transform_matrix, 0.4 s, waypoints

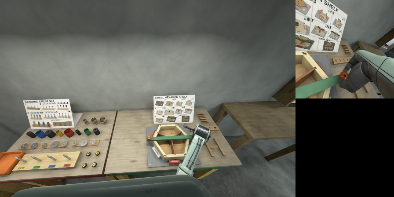R 451 458 136, 0 0 -100, 73 68 0, 12, tips 19 35 148, 20 78 150, 9 54 76, -13 52 67. Base. Head 86 42. Camera 35 83 902, 5 74 -67, 100 -7 0
matrix: -0.685 0.729 0.000 0.451 0.729 0.685 0.001 0.458 0.001 0.001 -1.000 0.136; gripper: 0.012; thumb: 0.019 0.035 0.148; index: 0.020 0.078 0.150; middle: 0.009 0.054 0.076; ring: -0.013 0.052 0.067
base: 0.000 0.000 0.000
head: 1.501 0.733

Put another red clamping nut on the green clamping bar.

matrix: -0.189 0.982 0.006 0.451 0.982 0.189 0.000 0.458 -0.002 0.006 -1.000 0.135; gripper: 0.000; thumb: 0.021 0.048 0.145; index: 0.022 0.065 0.146; middle: 0.009 0.053 0.076; ring: -0.013 0.052 0.068
base: 0.000 0.000 -0.001
head: 1.487 0.733
